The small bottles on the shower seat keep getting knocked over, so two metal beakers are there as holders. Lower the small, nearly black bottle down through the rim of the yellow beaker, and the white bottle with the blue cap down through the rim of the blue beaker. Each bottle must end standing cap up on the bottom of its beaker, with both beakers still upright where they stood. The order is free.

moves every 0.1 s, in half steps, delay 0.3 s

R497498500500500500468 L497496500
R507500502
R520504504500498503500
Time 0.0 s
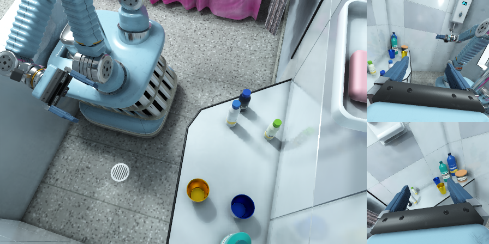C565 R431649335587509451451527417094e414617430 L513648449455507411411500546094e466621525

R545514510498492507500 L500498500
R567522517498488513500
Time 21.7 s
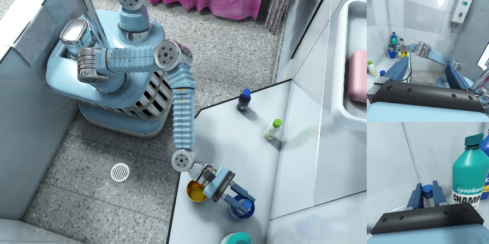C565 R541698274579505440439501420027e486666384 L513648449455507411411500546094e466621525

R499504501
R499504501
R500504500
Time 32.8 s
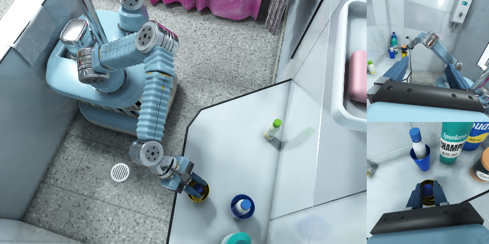C565 R506709288563571469456500410029e476648384 L513648449455507411411500546094e466621525

R500498500501500501517
hold
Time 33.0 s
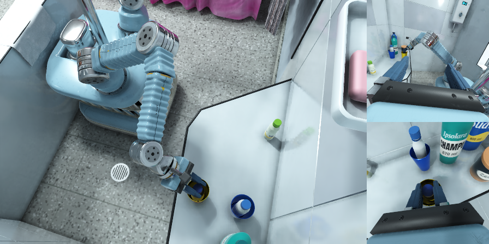C565 R506710288563571469456500410029e476648383 L513648449455507411411500546094e466621525

hold
hold
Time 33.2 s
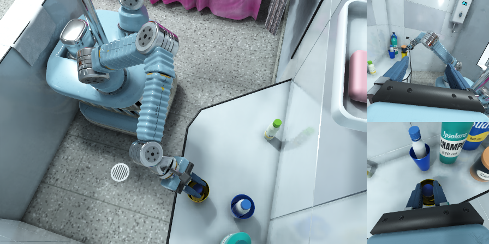C565 R506710288563571469456500410029e476648383 L513648449455507411411500546094e466621525

R494492503
R488486505
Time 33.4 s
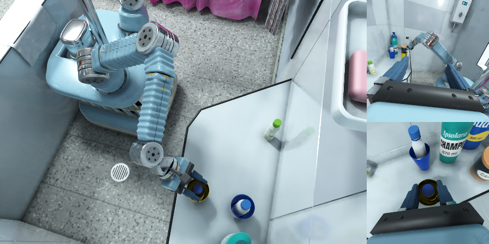C565 R506710288563572470456500410046e476648383 L513648449455507411411500546094e466621525

R480472510e495490513
R468456516e491480519
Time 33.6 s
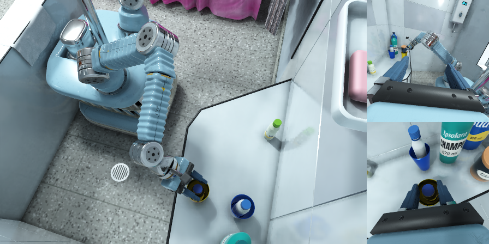C565 R506710288563572470456500410046e476648383 L513648449455507411411500546094e466621525

R458438522e482470525
R448426526
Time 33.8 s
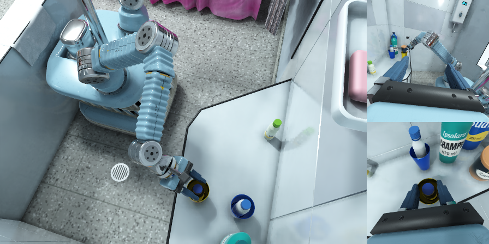C565 R504709289563572470456500410046e476648383 L513648449455507411411500546094e466621525

R449424525500500500500
R455432522
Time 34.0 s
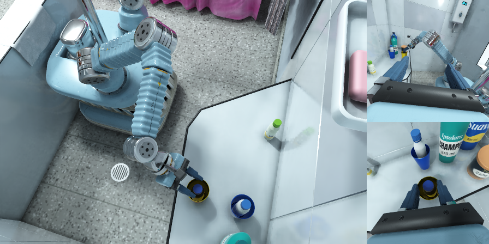C565 R501704290563572469456500410046e475646385 L513648449454507411411500546094e466621525

R467446517
R478462512
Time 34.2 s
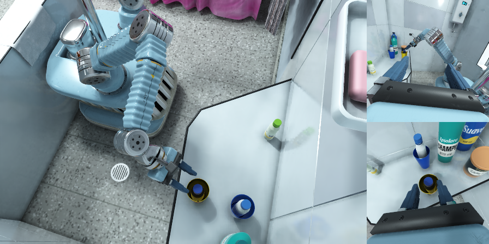C565 R495696293563571469456500410046e471640389 L513648449454507411411500546094e466621525

R487476507
hold
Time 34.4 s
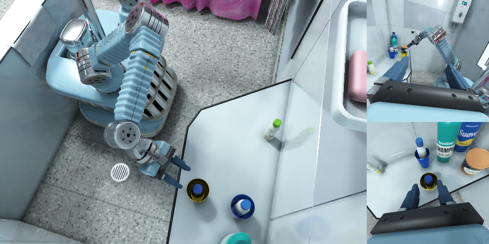C565 R492691295563571469456500410046e469639390 L513648449454507411411500546094e466621525

hold
hold
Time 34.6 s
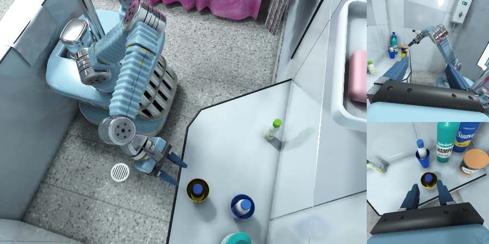C565 R490688296563572469456500410046e468637392 L513648449454507411411500546094e466621525

hold
hold
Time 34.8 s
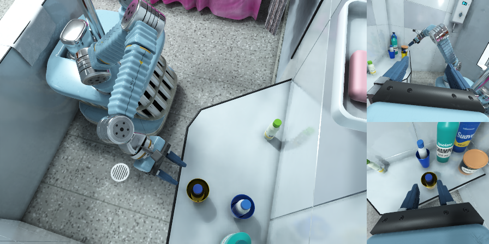C565 R490688296563572469456500410046e467636392 L513648449455507411411500546094e466621525

hold
hold
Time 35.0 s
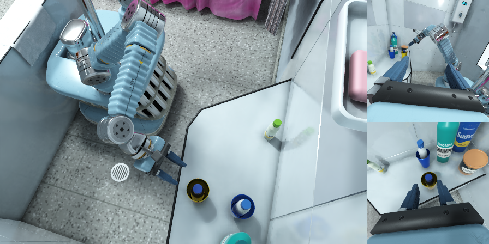C565 R490688296563572469456500410046e467636392 L513648449455507411411500546094e466621525

hold
hold
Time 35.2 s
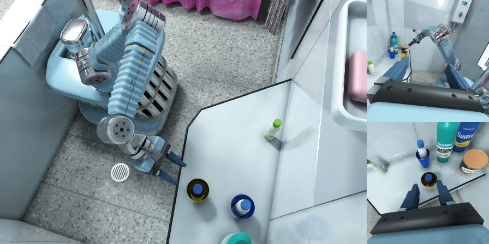C565 R490688296563572469456500410046e467636392 L513648449455507411411500546094e466621525

hold
hold
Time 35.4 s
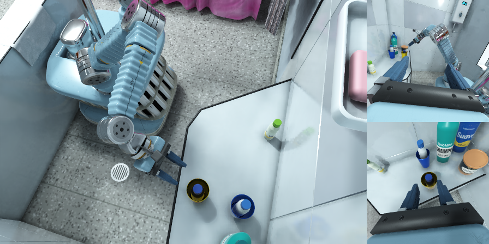C565 R490688296563572469456500410046e467636392 L513648449455507411411500546094e466621525

done
